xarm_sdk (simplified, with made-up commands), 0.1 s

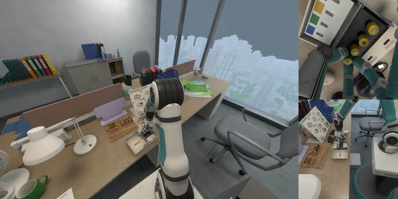R 489 -152 805, 3 -2 -100, 97 -22 3, 11, tips 0 -13 146, 102 -33 138, 8 11 146, -8 12 147, -102 -33 138. Base. Camera 16 140 1550, 68 -42 -60, -52 -85 0
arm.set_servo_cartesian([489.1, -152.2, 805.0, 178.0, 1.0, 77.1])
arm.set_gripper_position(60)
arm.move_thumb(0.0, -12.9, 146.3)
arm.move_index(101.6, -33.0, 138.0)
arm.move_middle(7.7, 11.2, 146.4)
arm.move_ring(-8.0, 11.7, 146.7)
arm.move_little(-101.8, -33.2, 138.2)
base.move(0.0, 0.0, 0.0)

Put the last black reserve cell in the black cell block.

arm.set_servo_cartesian([489.4, -152.3, 804.4, 178.0, 1.0, 77.1])
arm.set_gripper_position(0)
arm.move_thumb(0.0, -9.8, 144.4)
arm.move_index(101.5, -33.1, 138.1)
arm.move_middle(6.3, 10.0, 145.4)
arm.move_ring(-5.0, 8.3, 144.6)
arm.move_little(-101.7, -33.2, 138.3)
base.move(-0.1, -0.1, 0.0)
